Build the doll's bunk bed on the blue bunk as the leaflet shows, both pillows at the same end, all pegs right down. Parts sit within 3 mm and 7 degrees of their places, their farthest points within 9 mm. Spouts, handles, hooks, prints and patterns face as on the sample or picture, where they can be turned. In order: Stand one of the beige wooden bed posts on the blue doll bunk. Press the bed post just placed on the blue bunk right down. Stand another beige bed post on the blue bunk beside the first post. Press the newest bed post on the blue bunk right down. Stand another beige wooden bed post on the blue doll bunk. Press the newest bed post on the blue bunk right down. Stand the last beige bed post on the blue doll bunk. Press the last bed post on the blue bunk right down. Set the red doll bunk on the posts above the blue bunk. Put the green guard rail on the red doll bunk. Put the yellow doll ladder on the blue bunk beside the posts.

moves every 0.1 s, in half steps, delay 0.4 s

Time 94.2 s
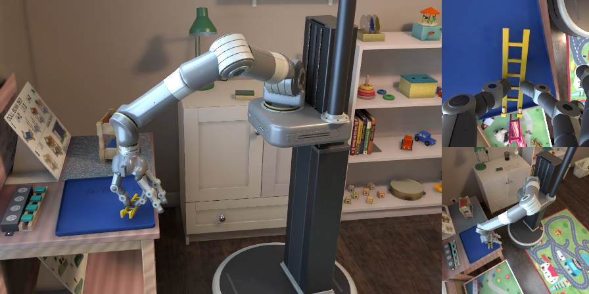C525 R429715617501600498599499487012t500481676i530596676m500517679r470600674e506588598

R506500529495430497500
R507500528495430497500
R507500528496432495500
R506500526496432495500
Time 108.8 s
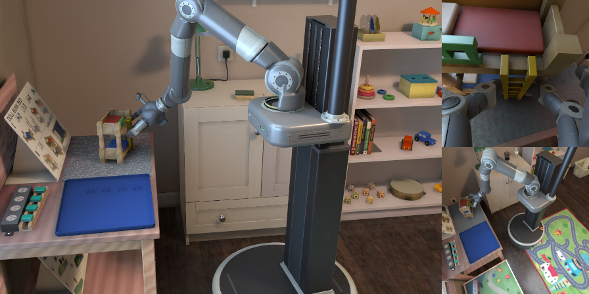C525 R410707741427567513514497599029t500472675i530595676m500524677r470595676e477571697

hold
Rt500515495m500476491
Rt500501500m500499500
Rt500498500m500501500
Rm500502500
R500502500m500501500
R501506502
R506510501
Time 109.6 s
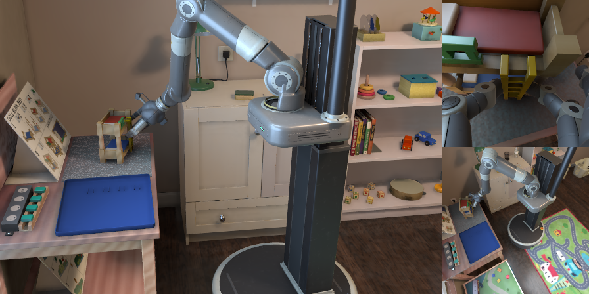C525 R410707742428568512514497599030t500471675i530595676m500524678r470595676e478570696

R507512499m500501500
R514506499
R524498498t500502499e508492506
R533486496e516482507
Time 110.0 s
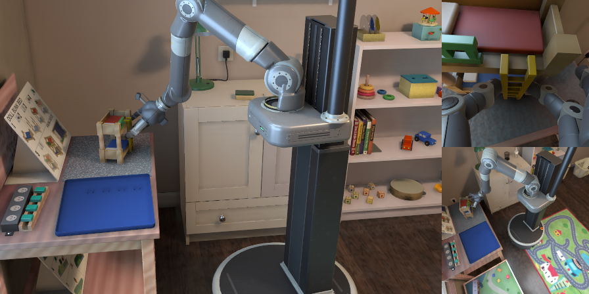C525 R410707742428568512514497599033t500469675i530595676m500525678r470595676e478570697

R539478494t500501500i500510495m500502500r500510495
R533480493t500500501i500519489r500519489
R516490497i500520488r500520488
Ri500519487r500519487
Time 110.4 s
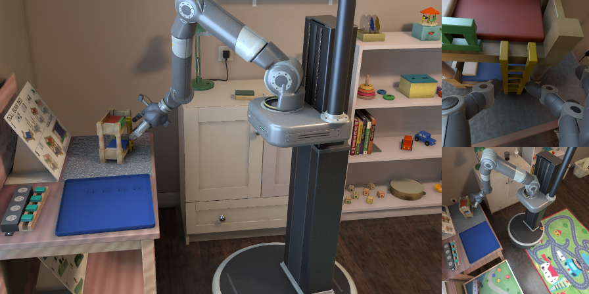C525 R414709741428568513514497599033t500469675i530595676m500526678r470595676e478570697

Ri500513491r500513491
Ri500508494r500509493
R503492500t500491500i500504496m500509500
R507476499t500482500i500502498m500518500
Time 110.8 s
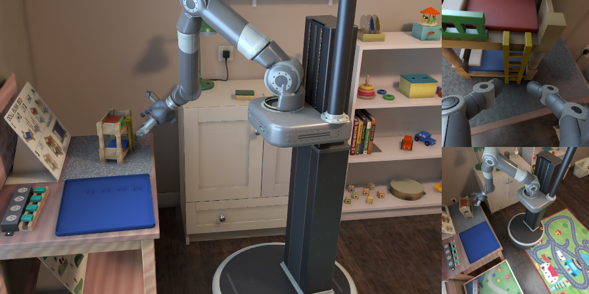C525 R420705740428568513514497599035t500470675i530610668m500528678r470610668e481566697

R516448497t500476500m500524500r500501499
R525416495t500481500
R533396496
R534390498m500504500e605414484
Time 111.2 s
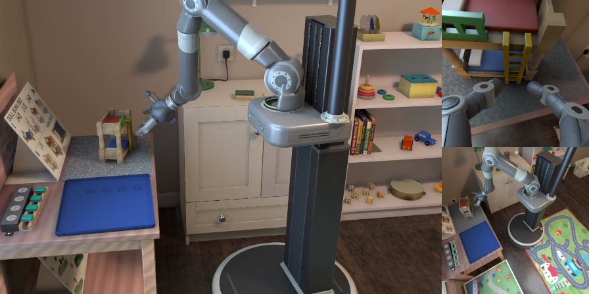C525 R420704740428568512514497599037t500469676i530623659m500529678r470623658e482566697

R529406497e598430487
R519436498e571456489
R510466500
R503488500
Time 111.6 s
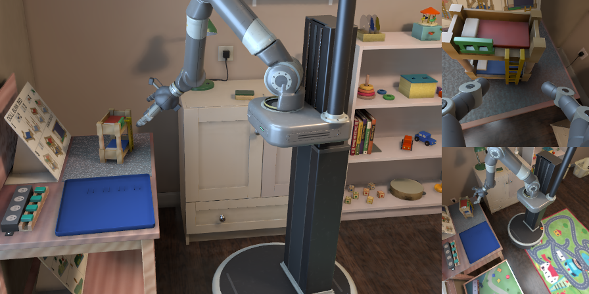C525 R425688740428568513515497599081t500447676i530625657m500552678r470624657e495552693

hold
hold
hold
hold
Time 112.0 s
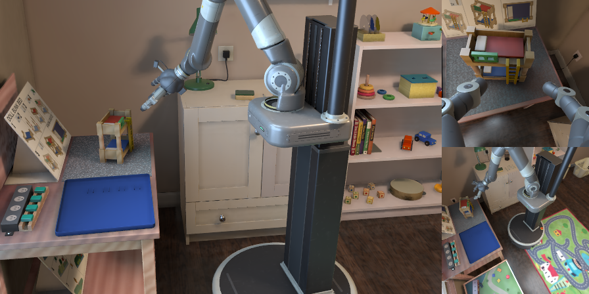C525 R430673739428568513514497599084t500445676i530625657m500553678r470624657e511541691

hold
hold
hold
hold
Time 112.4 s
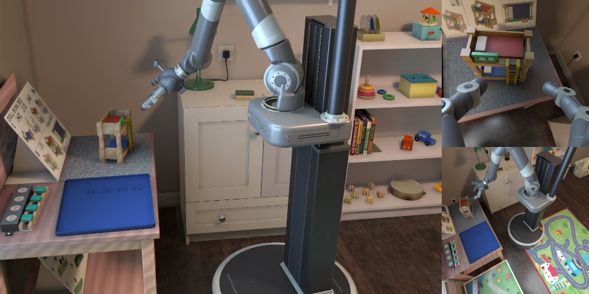C525 R430673739428568512514497599084t500445676i530625657m500553678r470624657e511541691

hold
hold
hold
hold
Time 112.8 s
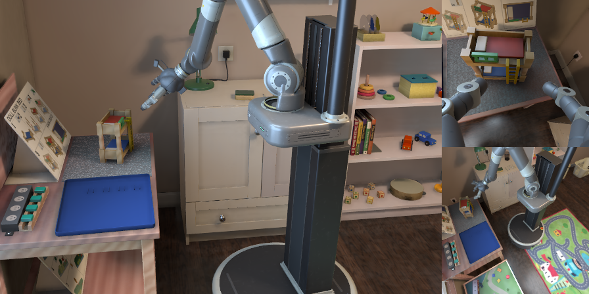C525 R430673739428568512514497599084t500445676i530625657m500553678r470624657e511541691

done
